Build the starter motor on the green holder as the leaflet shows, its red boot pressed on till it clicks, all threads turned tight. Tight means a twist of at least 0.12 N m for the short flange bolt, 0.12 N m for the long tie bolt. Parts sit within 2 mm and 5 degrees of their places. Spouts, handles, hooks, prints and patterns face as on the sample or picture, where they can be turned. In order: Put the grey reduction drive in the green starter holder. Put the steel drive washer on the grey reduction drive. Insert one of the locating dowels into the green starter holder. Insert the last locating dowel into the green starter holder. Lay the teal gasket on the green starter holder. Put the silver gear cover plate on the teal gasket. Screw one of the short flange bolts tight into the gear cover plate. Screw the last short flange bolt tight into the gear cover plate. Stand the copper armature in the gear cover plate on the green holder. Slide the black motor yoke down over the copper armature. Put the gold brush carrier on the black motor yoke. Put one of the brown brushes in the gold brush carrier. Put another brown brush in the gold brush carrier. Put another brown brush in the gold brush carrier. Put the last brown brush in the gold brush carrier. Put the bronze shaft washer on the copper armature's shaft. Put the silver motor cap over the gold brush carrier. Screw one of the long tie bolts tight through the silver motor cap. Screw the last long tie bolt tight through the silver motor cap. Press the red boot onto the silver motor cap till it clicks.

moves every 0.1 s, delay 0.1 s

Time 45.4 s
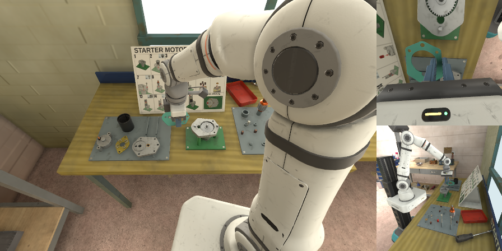C552 R494623346499600501515501401012e532513275

R551493487
R545500488
R532508492
R520512495
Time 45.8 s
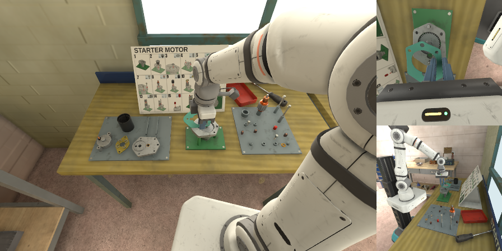C552 R514621341499600501514501401012e538511266

R509511498
R503506500500500500500
hold
R500501500
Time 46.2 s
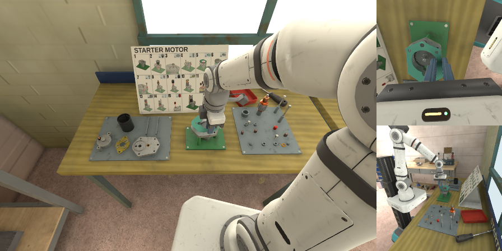C552 R518624340499600501515501401012e539511267

hold
hold
R500503500503500500500
R500506500506500500500
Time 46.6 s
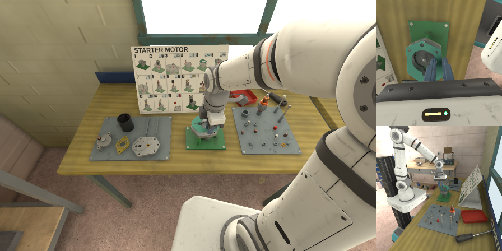C552 R518625340499600501514501401012e539511267

R500506499507500500500
R500505499507500500500
R500504500
hold
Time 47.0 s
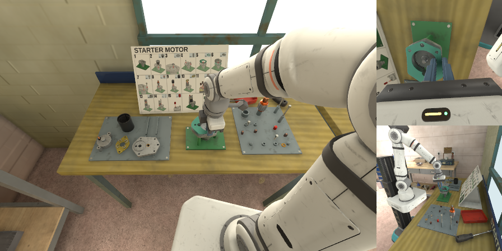C552 R518627340499599511515511402012e539510264

R500502500
R500502500
R500504500
R500505500
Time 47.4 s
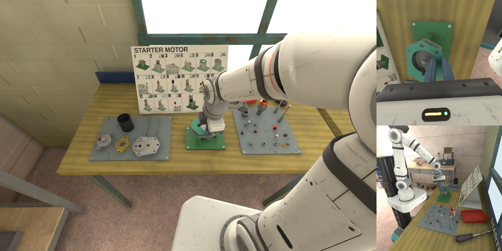C552 R518628340499599511515511402012e539510265

R500505500
R500504500
R500504500
hold
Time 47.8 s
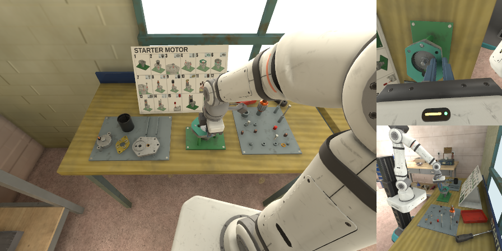C552 R518629340499599511514511402012e539510266

hold
R500505500
R500506500
R500507500
R500507500500500499500
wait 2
R500502500500500500500
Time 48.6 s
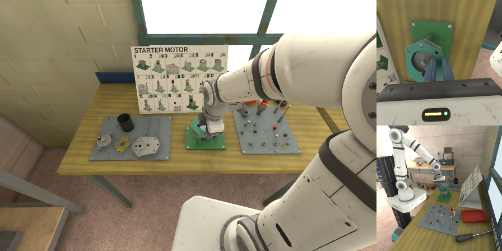C552 R518629341499599511515511402012e539511266

R500497500
R500493500
R500491500
R500494500
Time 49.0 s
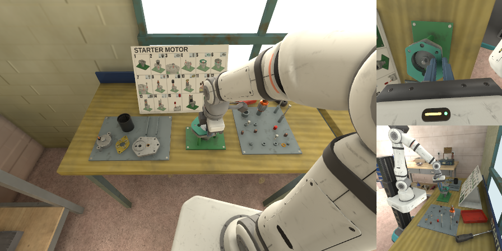C552 R518627340499599512515511402012e539510264

hold
hold
hold
R500501500499500500500
R500503500498500501500
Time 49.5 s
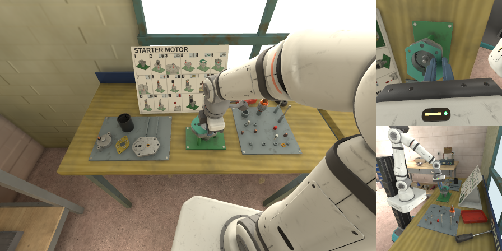C552 R518627340499599511515511402012e539510264

R500503500
R500502500
R500502500
R500502500
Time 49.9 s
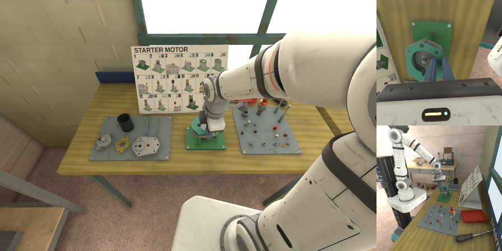C552 R518628340498600510514510402012e539510265

R500503500
R500504500
R500505500
R500505500
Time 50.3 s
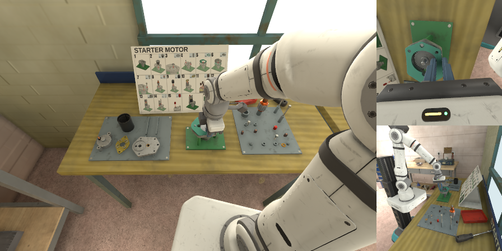C552 R518629340498600510514510402012e539511266

hold
hold
R500505500
R500506500
R500507500
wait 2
R500502500
R500497500
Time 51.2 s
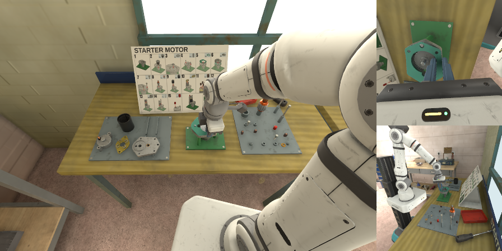C552 R518629340499600510514510402012e539511266

R500493500
R500490500
hold
R500498500
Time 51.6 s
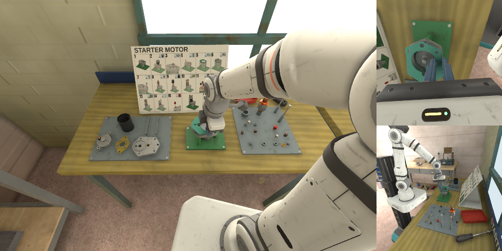C552 R518626340498600510514510402012e539510264

hold
hold
R500502500
R500503500
R500503500
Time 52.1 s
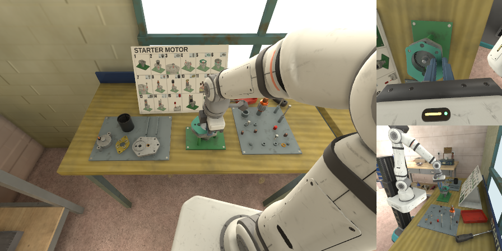C552 R518627340498600510514510402012e539510264

R500502500501501500500
R500502500
R500502500500500500500
R501503500
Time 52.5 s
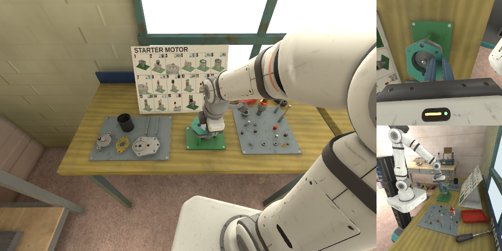C552 R518628340499599510514510401012e539510265

R501505500
R500505499
R500505500
hold
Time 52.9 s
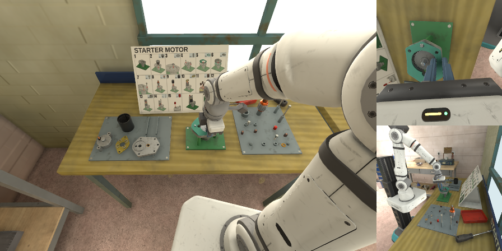C552 R518629340499599510514510402012e539511266

hold
R500502500
R500501500500500500510
R500500500500500500509
hold
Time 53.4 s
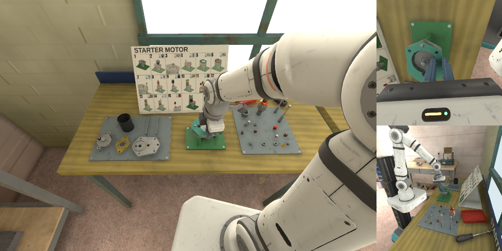C552 R518629340499599510514510401017e539511266

R500500500
hold
hold
R500493500
R499487500500499500540
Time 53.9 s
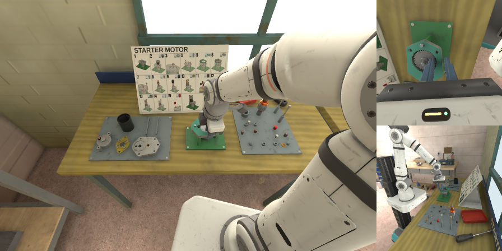C552 R518628340499599510514510401021e539510265

R497486499500492499540
R493489499499485498540
R487492499499482498540
R481494498499482498500
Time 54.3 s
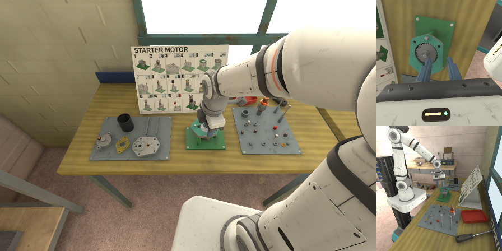C552 R515623340499600509532509406042e539510263

R476496498499482498500
R471498498499482499500
R466501497498482499500
R463502497499481499500
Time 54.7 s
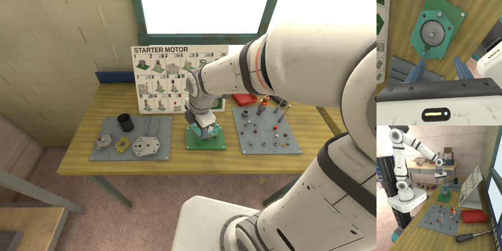C552 R503623339499600507556506417064e536511266

R460504498499481499500
R458505497499482499500
R457507497499482499500
R457508497499482499500
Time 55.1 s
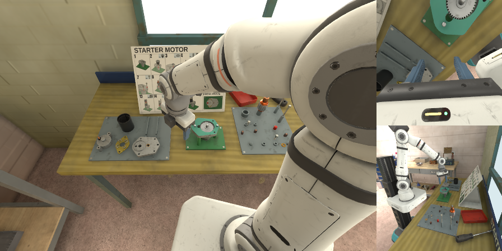C552 R485625338500600506577504436064e529512272

R457509497499482499500
R458510497498481500500
R460511497498481500500
R462511497499482500500
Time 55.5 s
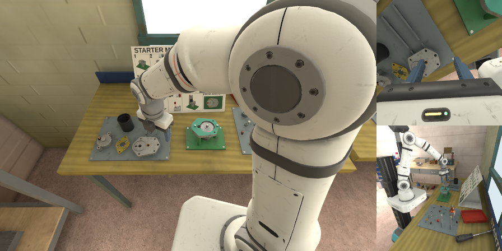C552 R467629336500600503591501460064e519516279

R465512498499482500500
R469512498499482500500
R475513498499482500500
R480513498499482500500
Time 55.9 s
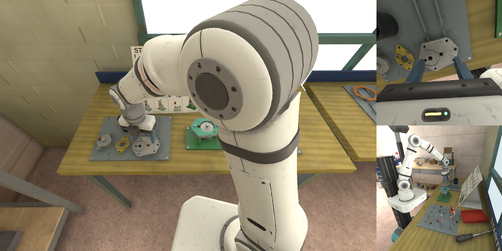C552 R453635335501600502599500486064e509520284

R486512499499482500500
R491511500499484500500
R496508500499490500500
R499505500
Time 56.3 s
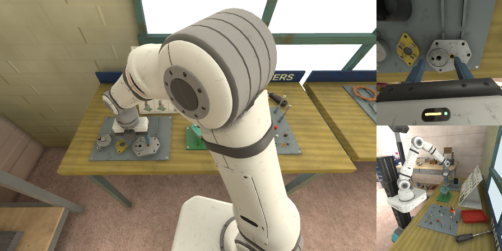C552 R449639335501600500600499508064e504523287

hold
hold
hold
R500504499
R500508500
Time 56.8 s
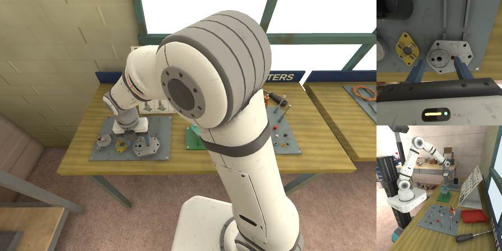C552 R449640335501600500600499508064e504524287

R500509500
R501508500
R501505500
R500502500
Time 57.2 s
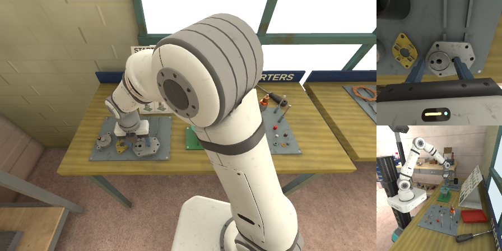C552 R449644335501600500600499508064e503525288

hold
R500501500500500500476
hold
hold
R500501500
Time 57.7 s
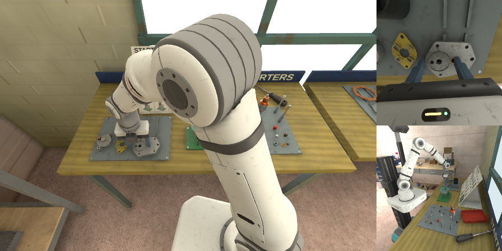C552 R449644335501600500600499508057e503525288

hold
hold
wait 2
R500497500
R501494500
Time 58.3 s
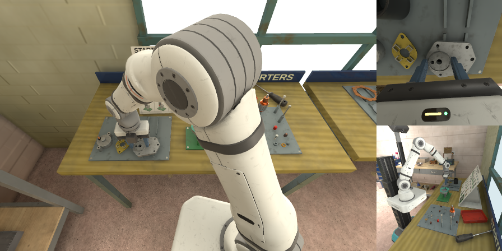C552 R449644335501600500600499508051e503524288

R503486501
R507479502500501500500
R517471504
R529468506500501500500
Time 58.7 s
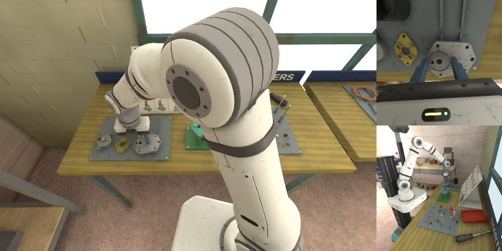C552 R453636336500600500600500507051e508521285

R538470508500501500500
R542474509
R544477510500501499500
R546480510
